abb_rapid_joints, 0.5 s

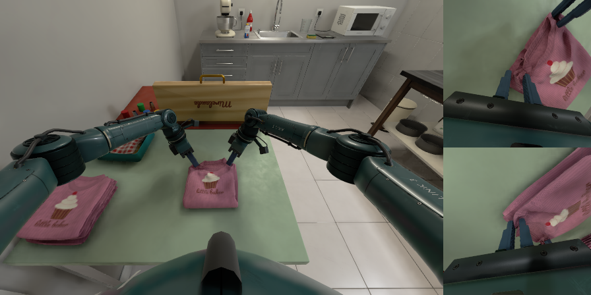R joints 73 10 -88 44 -79 69 -35, 578 -36 837, -8 38 -92, -88 40 24, 11. L joints 74 21 -91 51 105 -69 -39, 577 109 836, -7 -38 -92, -88 -41 23, 24. Torso joints 414. Base. Head 0 43. Camera 112 0 1348, 73 0 -68, 0 -100 0
T_ROB_R: MoveAbsJ [72.8,10.5,-88.0,44.3,-78.6,69.5,-34.9], vmax, fine, tool0;
T_ROB_R: g_MoveTo 10.9;
T_ROB_L: MoveAbsJ [73.7,21.1,-90.6,51.5,104.6,-68.8,-38.7], vmax, fine, tool0;
T_ROB_L: g_MoveTo 24.2;
Set_torso [414.4];
Set_base [0.0,0.0,0.0];
Set_head [-0.1,43.1];

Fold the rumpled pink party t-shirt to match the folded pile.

T_ROB_R: MoveAbsJ [73.1,11.7,-88.3,46.0,-80.2,66.6,-34.9], vmax, fine, tool0;
T_ROB_R: g_MoveTo 25.9;
T_ROB_L: MoveAbsJ [73.8,22.1,-90.3,52.7,102.8,-66.0,-39.1], vmax, fine, tool0;
T_ROB_L: g_MoveTo 28.1;
